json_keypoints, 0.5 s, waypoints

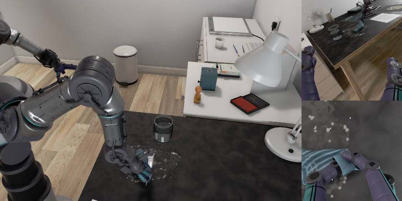R 245 -398 796, 46 -27 -85, -51 -86 0, 0, tips 0 -9 94, 8 -7 94, -8 9 94. L 331 130 913, -4 -98 -17, -93 9 -35, 83, tips 0 50 96, 8 -49 97, -8 -49 97. Camera -118 -731 1425, 61 54 -58, 67 -75 0
{"right": {"points": [190.3, -365.9, 897.7, 250.1, -389.3, 795.8, 239.9, -406.5, 795.8], "thumb": [0.0, -8.9, 93.9], "index": [7.6, -6.6, 94.2], "middle": [-7.6, 8.8, 93.8]}, "left": {"points": [335.4, 248.4, 933.1, 282.9, 135.1, 894.7, 379.2, 125.4, 930.5], "thumb": [0.0, 50.0, 96.0], "index": [7.6, -49.4, 96.7], "middle": [-7.6, -49.4, 96.7]}}

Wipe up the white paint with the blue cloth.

{"right": {"points": [225.8, -408.9, 895.9, 285.7, -432.3, 794.1, 275.5, -449.5, 794.0], "thumb": [0.0, 1.1, 88.6], "index": [7.6, -14.8, 89.5], "middle": [-7.6, 9.1, 93.6]}}
